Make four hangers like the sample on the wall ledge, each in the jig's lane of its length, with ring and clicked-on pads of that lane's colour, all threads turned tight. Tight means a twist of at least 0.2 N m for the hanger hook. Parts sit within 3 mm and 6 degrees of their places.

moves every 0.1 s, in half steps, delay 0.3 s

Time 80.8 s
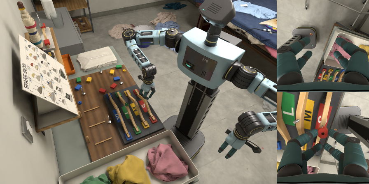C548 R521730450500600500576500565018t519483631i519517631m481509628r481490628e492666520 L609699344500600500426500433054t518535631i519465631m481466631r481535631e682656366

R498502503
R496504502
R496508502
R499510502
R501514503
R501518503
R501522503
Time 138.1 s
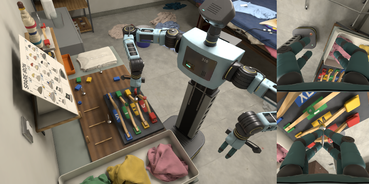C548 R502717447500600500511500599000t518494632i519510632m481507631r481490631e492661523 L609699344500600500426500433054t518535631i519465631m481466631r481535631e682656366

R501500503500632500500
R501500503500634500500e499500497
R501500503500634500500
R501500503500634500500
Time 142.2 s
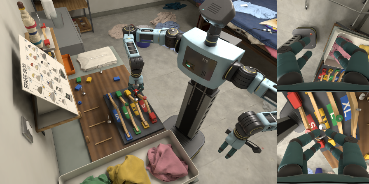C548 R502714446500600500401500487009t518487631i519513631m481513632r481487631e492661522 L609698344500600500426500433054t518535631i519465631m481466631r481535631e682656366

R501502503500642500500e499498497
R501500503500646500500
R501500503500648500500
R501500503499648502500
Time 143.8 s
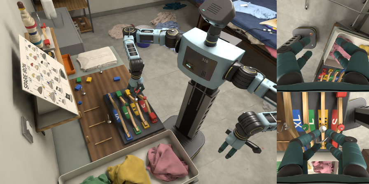C548 R502717446500600500594500533009t518487631i519513631m481513632r481488631e492662522 L609699344500600500426500433054t518535631i519465631m481466631r481535631e682656366

R501478503500360500500r500499500
R502480501500354500500i500499499e498488499
R502484501500352500500
R501490503500352500500i500499500
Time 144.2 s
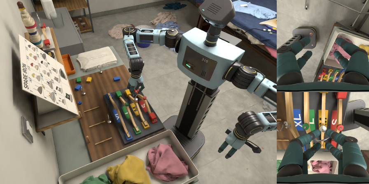C548 R502714446500600500583500555010t518487631i519513631m481513632r481488631e492662522 L609698344500600500426500433054t518535631i519465631m481466631r481535631e682656366

R501496503500352500500
R501498503500354500500
R501500503500354500500
R501500503500352500500
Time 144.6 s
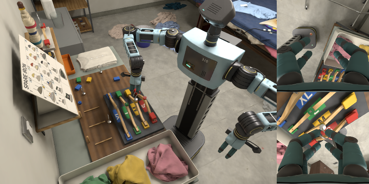C548 R502712446500600500509500600009t518487631i519512631m481513632r481487631e491661522 L609699344500600500426500433054t518535631i519465631m481466631r481535631e682656366

R501500503500352500500e499492502
R502502501498352499500
R501506503498352499500
R501516503500352500500
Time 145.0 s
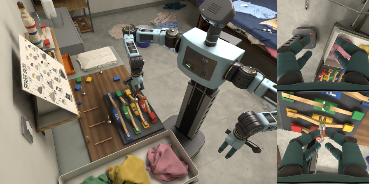C548 R502712446500600500428500569009t518487631i519512631m481513632r481487631e492661522 L609699344500600500426500433054t518535631i519465631m481466631r481535631e682656366

R501524503500362500500
R502520501500402500500
hold
hold
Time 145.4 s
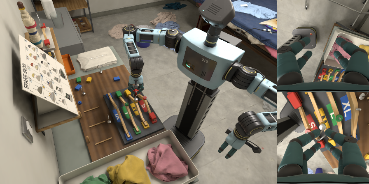C548 R502714446500600500401500487009t518487631i519512631m481513632r481487631e492661522 L609698344500600500426500433054t518535631i519465631m481466631r481535631e682657366

hold
hold
R501502503500550500500t500504500i500495500m500494499r500505500
R501506503500600500500
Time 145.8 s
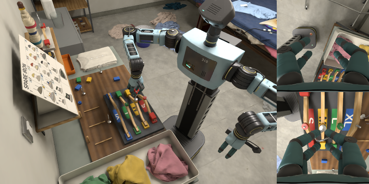C548 R502716446500600500410500456009t518487631i519512631m481513632r481487631e492662522 L609698344500600500426500433054t518535631i519465631m481466631r481535631e682656366

R501506503500636500500t500504500i500495500m500494500e500500500
R501502503500644500500t500504500i500495500m500495500r500505500
R501500503500646500500t500504500r500505500
R501500503499648502500t500501500i500499500m500499500r500501500
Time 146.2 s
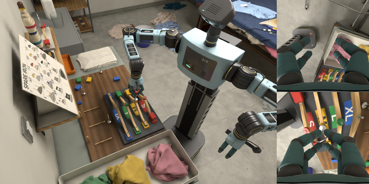C548 R502716446500600500400500491001t518491631i519508631m481508631r481491631e492662522 L609698344500600500426500433054t518535631i519465631m481466631r481535631e682656366

R501502503499648502500t500504498i500493497m500493497r500506497
R501502503500648500500i500493497r500506497
R501502503500648500500e499498497
R501500503500648500500t500503499
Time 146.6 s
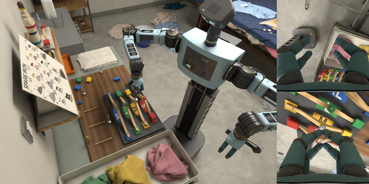C548 R502716446500600500438500579000t518493631i519506631m481507632r481493631e492663522 L609699344500600500426500433054t518535631i519465631m481466631r481535631e682656366

R501500503500648500500r500505498
R501500503500648500500
R501500503500648500500i500495498
R501500503500648500500m500494498
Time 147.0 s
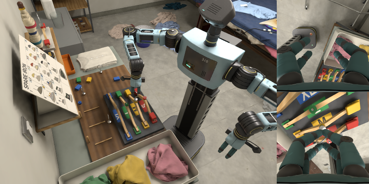C548 R502717446500600500512500599000t518493631i519505631m481506631r481494631e492663522 L609699344500600500426500433054t518535631i519465631m481466631r481535631e682656366

R501500503500648500500t500503499r500504498
R501500503500632500500e499498497
R501494503500548500500i500496498m500495497
R501488503500454500500
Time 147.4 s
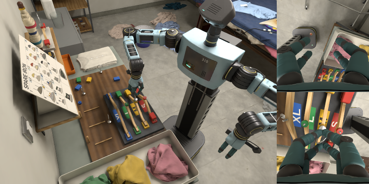C548 R502717446500600500585500553000t518493631i519505631m481506631r481494631e492663522 L609699344500600500426500433054t518535631i519465631m481466631r481535631e682656366

R501482503500384500500t500502499
R501478503500360500500
R501480503500354500500r500504498
R501484503500352500500
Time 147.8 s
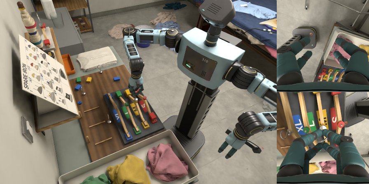C548 R502715446500600500589500546000t518493631i519506631m481506631r481493631e492663522 L609698344500600500426500433054t518535631i519465631m481466631r481535631e682656366

R502490501500352500500e499494502
R502496501500352500500m500496498e499494502
R501498503500352500500
R501500503500352500500i500496498
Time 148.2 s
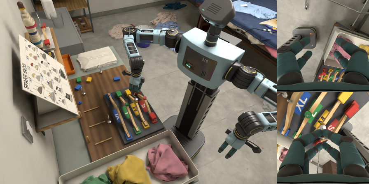C548 R502712446500600500531500595000t518493631i519505631m481506631r481493631e492662522 L609699344500600500426500433054t518535631i519465631m481466631r481535631e682656366

R501498503500352500500
R501500503500352500500r500503498
R501502503500352500500e499496497
R501508503500354500500
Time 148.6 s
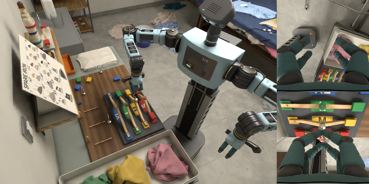C548 R502712446500600500445500584000t518493631i519505631m481506631r481493631e492662522 L609699344500600500426500433054t518535631i519465631m481466631r481535631e682656366

R502516501500354500500
R501524503500370500500
R501522503500452500500
R501516503498546499500
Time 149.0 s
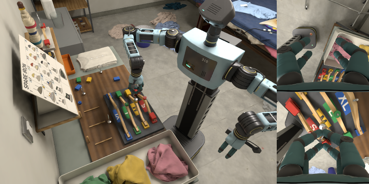C548 R502713446500600500400500510000t518493631i519505631m481506630r481493630e492661522 L609699344500600500426500433054t518535631i519465631m481466631r481535631e682656366

R501508503498614499500e501500498
R501502503500640500500i500497498e500500500
R501502503500648500500t500502499
R500502504500648500500
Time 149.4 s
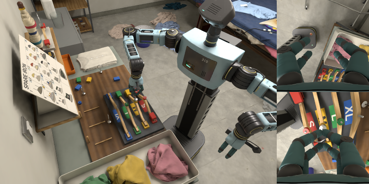C548 R502716446500600500400500501000t518492631i519505630m481506630r481493630e492663522 L609698344500600500426500433054t518535631i519465631m481466631r481535631e682656366

R500502504500648500500
R500500504500648500500t500502499e500502500
R501500503500648500500i500498499
R501500503500648500500
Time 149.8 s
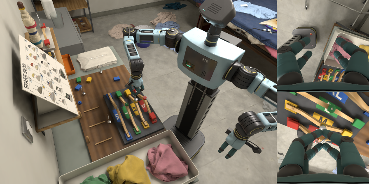C548 R502717446500600500430500571000t518492631i519505630m481506630r481493630e492663522 L609699344500600500426500433054t518535631i519465631m481466631r481535631e682656366

R501500503500648500500
R501500503500648500500t500501499i500498499e499498502
R501500503500648500500
R501500503500648500500m500497498r500503499
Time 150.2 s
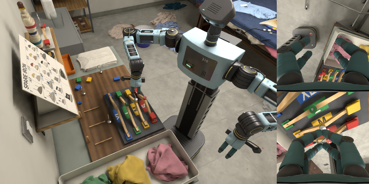C548 R502717446500600500523500597000t518492631i519505630m481506630r481493630e492664522 L609699344500600500426500433054t518535631i519465631m481466631r481535631e682656366

R501500503500648500500
R501500503500632500500
R500494504500548500500t500500501i500502501m500501501r500499501
R500488504500454500500r500499501
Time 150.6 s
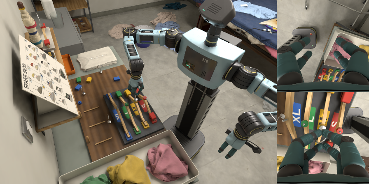C548 R502717446500600500585500552000t518492630i519505630m481506630r481493630e492664522 L609699344500600500426500433054t518535631i519465631m481466631r481535631e682656366

R500480504500384500500t500501501r500500501
R501478503500360500500t500499500i500502500m500502500r500498500e498488499
R502480501500354500500t500502499i500496498m500496498r500504498e498486496
R502486501500352500500t500504497i500492496m500492496r500507496e498490499
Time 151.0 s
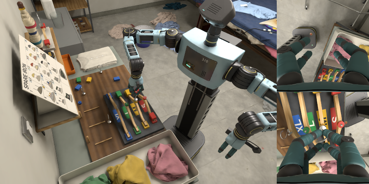C548 R502715446500600500589500545000t518491631i519507631m481507631r481492631e492664522 L609698344500600500426500433054t518535631i519465631m481466631r481535631e682656366

R502490501500352500500t500505498e498492499
R501496503500352500500
R501498503500352500500t500501499i500497499m500497499r500502499
R501498503498352499500t500501499i500498499
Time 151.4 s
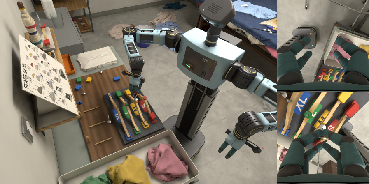C548 R502712446500600500532500595000t518492630i519505630m481506630r481493630e492662522 L609699344500600500426500433054t518535631i519465631m481466631r481535631e682656366

R501498503498352499500m500498499
R501500503500354500500
R501504503499354502500
R502508501500352500500m500497499e499496502
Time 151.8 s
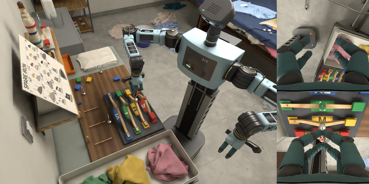C548 R502712446500600500445500584000t518492630i519505630m481506630r481493630e492662522 L609698344500600500426500433054t518535631i519465631m481466631r481535631e682656366

R502516501500352500500
R501522503500360500500i500497499
R501520503500402500500
hold
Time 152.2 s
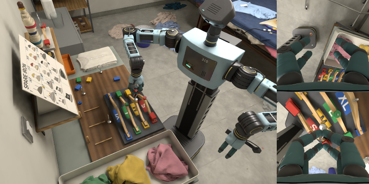C548 R502713446500600500400500510000t518492630i519505630m481506630r481493630e492662522 L609698344500600500426500433054t518535631i519465631m481466631r481535631e682656366

R501502503500484500500
R501500503r500503499
hold
Rt500502500
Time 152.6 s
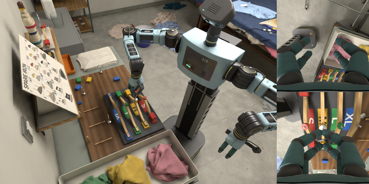C548 R502716446500600500410500457000t518492630i519505630m481506630r481493630e492663522 L609698344500600500426500433054t518535631i519465631m481466631r481535631e682656366

R502500501500508500500
R502502501500550500500
R502504501500598500500
R501504503500632500500
R501502503500644500500
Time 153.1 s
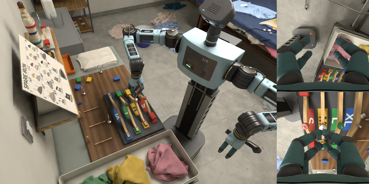C548 R502716446500600500409500460000t518492631i519505630m481506630r481493630e492663522 L609698344500600500426500433054t518535631i519465631m481466631r481535631e682656366

R500502504499646502500
R500502504499648502500e500498500
R501502503500648500500m500496499
R501500503498648499500
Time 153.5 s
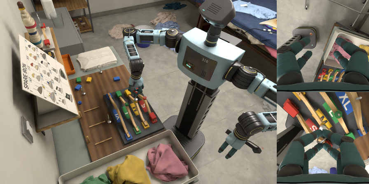C548 R502717446500600500406500534000t518492631i519505630m481506630r481493630e492664522 L610699344500600500426500433054t518535631i519465631m481466631r481535631e682656366

R501500503498648499500
R501500503500648500500
R501500503500648500500
R501500503500648500500e499498497
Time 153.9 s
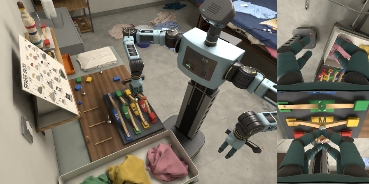C548 R502717446500600500479500598000t518492631i519505630m481506631r481493630e492664522 L609699344500600500426500433054t518535631i519465631m481466631r481535631e682656366

R501500503500648500500
R501500503500648500500
R501500503500648500500i500498499
R500500504500632500500
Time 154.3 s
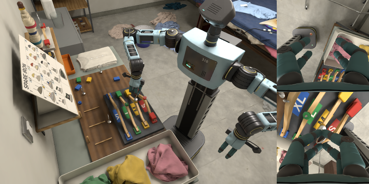C548 R502717446500600500554500584000t518492631i519505630m481506631r481493630e492665522 L609699344500600500426500433054t518535631i519465631m481466631r481535631e682656366

R500494504500548500500
R500488504500454500500m500497498
R501482503500384500500
R501478503500360500500e498486499
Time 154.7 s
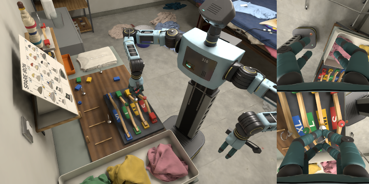C548 R502717446500600500599500516000t518492631i519505630m481506631r481493630e492665522 L609699344500600500426500433054t518535631i519465631m481466631r481535631e682656366

R502480501500354500500
R502484501500352500500
R501492503500352500500
R501496503500352500500
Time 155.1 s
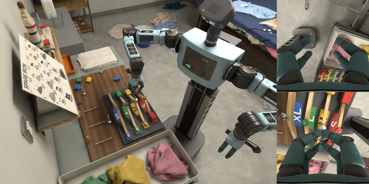C548 R502714446500600500570500572000t518492631i519505630m481506630r481493630e492664522 L609698344500600500426500433054t518535631i519465631m481466631r481535631e682656366

R501498503500352500500
R501498503500352500500
R501498503500352500500e499494502
R501500503500354500500
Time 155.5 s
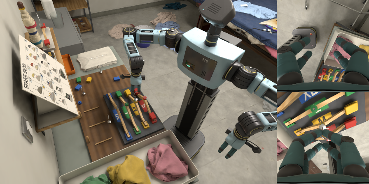C548 R502712446500600500488500599000t518492631i519505630m481506630r481493630e492663522 L609699344500600500426500433054t518535631i519465631m481466631r481535631e682656366

R502502501500354500500i500497499
R502508501500352500500
R502518501500352500500
R501524503498368499500r500504499
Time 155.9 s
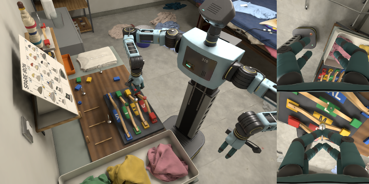C548 R502712446500600500415500552000t518492631i519505630m481506630r481493630e492662522 L609699344500600500426500433054t518535631i519465631m481466631r481535631e682656366

R501522503498452499500
R501516503500546500500e500502500
R501508503500616500500e500500500
R501502503500642500500e500500500
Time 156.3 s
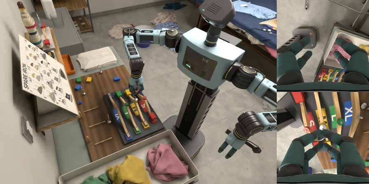C548 R502715446500600500404500472000t518492631i519505630m481506630r481493630e492663522 L609698344500600500426500433054t518535631i519465631m481466631r481535631e682656366

R501502503500648500500r500503499
R500502504500648500500
R500502504500648500500
R500500504500648500500
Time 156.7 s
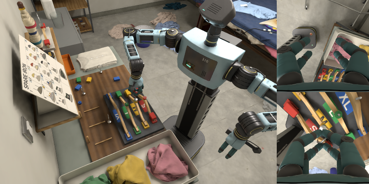C548 R502717446500600500406500535000t518492631i519504630m481506630r481493630e492664522 L610699344500600500426500433054t518535631i519465631m481466631r481535631e682656366

R501500503500648500500
R501500503500648500500e499498497
R501500503500648500500
R501500503500648500500
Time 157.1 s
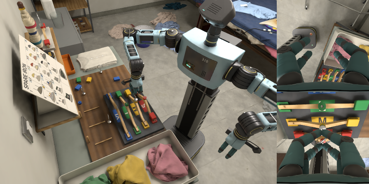C548 R502717446500600500479500598000t518492631i519504630m481506630r481493630e492665522 L609699344500600500426500433054t518535631i519465631m481466631r481535631e682656366

R501500503500648500500i500499499
R501500503500648500500
R500500504500648500500
R500500504500630500500
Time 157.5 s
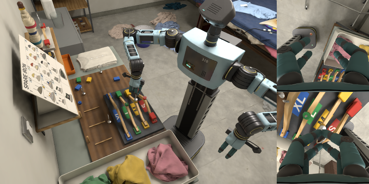C548 R502717446500600500555500584000t518492631i519504630m481506630r481493630e492665522 L609699344500600500426500433054t518535631i519465631m481466631r481535631e682656366

R500494504500548500500
R501488503500454500500e498488496
R501480503500386500500i500497499
R501478503500360500500
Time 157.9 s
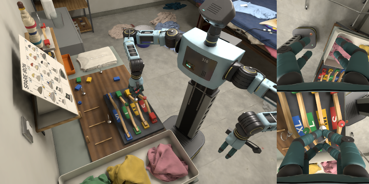C548 R502717446500600500599500517000t518492631i519505630m481506630r481493630e492666522 L609699344500600500426500433054t518535631i519465631m481466631r481535631e682656366

R501480503500352500500
R502484501500352500500
R502490501500352500500
R501496503500352500500
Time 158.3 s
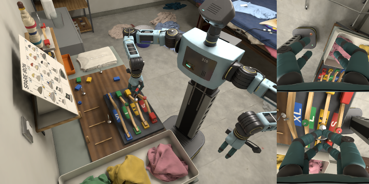C548 R502714446500600500570500571000t518492631i519505630m481506630r481493630e492664522 L609698344500600500426500433054t518535631i519465631m481466631r481535631e682656366

R501500503500352500500
R501500503500352500500e499494497
R501500503500352500500
R501500503500354500500
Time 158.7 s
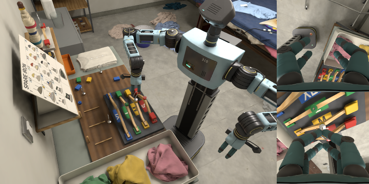C548 R502712446500600500488500599000t518492631i519505630m481506630r481493630e492664522 L609699344500600500426500433054t518535631i519465631m481466631r481535631e682656366

R501502503500354500500
R502508501498352499500
R502516501498352499500
R501524503500360500500
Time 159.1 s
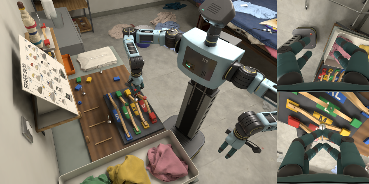C548 R502713446500600500415500553000t518492631i519505630m481506630r481493630e492663522 L609699344500600500426500433054t518535631i519465631m481466631r481535631e682656366

R501520503499402502500t500503499
hold
R501502503500484500500
Ri500496499
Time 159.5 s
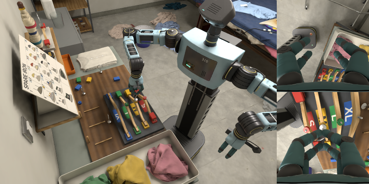C548 R502716446500600500405500469000t518492631i519505630m481506630r481493630e492664522 L609698344500600500426500433054t518535631i519465631m481466631r481535631e682656366

hold
R502500501500508500500e498492499
R502502501500550500500
R501504503500596500500t500502499i500497499
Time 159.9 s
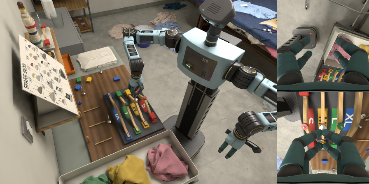C548 R502716446500600500410500457000t518493631i519505630m481506630r481493630e492665522 L609698344500600500426500433054t518535631i519465631m481466631r481535631e682656366

R501504503498630499500
R501502503498640499500
R501502503500644500500
R500502504500644500500
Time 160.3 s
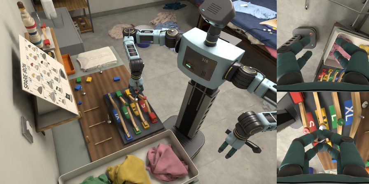C548 R502717446500600500400500491000t518492631i519505630m481506630r481493630e492664522 L609699344500600500426500433054t518535631i519465631m481466631r481535631e682656366

R501502503500646500500i500498499
R501502503500640500500e500500500
R501500503500618500500
R501500503500594500500t500502499r500502499
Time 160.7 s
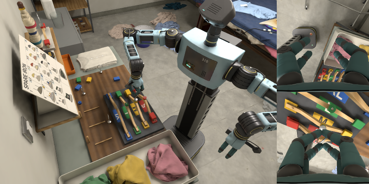C548 R502717446500600500429500570000t518492631i519504630m481506630r481493630e492665522 L609699344500600500426500433054t518535631i519465631m481466631r481535631e682656366

R501500503500576500500m500497499
R501500503500568500500i500499499
R500500504500566500500
R500500504500562500500
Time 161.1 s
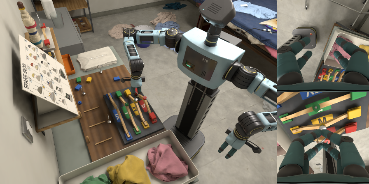C548 R502717446500600500490500600000t518491631i519504630m481506630r481493630e492665522 L609699344500600500426500433054t518535631i519465631m481466631r481535631e682656366

R500500504500544500500
hold
hold
R501500503500498500500t500502499
